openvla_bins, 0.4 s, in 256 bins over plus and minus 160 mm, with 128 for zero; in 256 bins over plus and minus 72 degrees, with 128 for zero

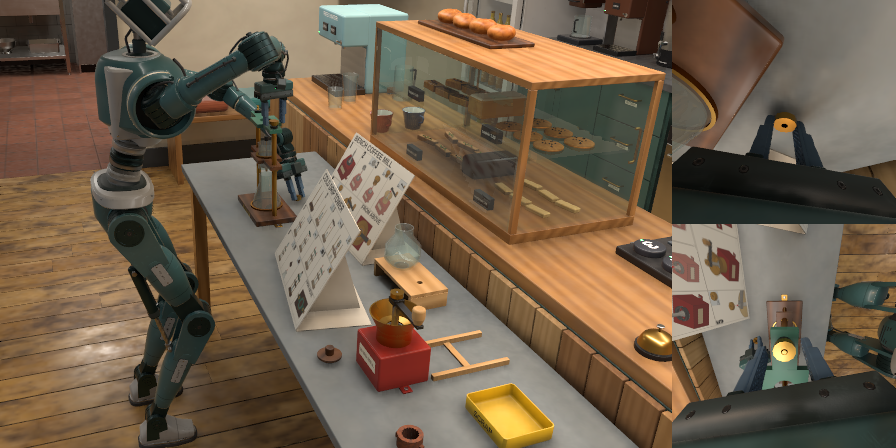R -191 -320 2229, -3 91 42, -83 22 -52, 47. L -133 -99 2518, 26 95 15, 69 -29 66, 27. Base. Camera 982, 3 -91 -42

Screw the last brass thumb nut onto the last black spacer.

141 114 103 128 123 126 109 134 68 114 128 128 128 40 128 128 128
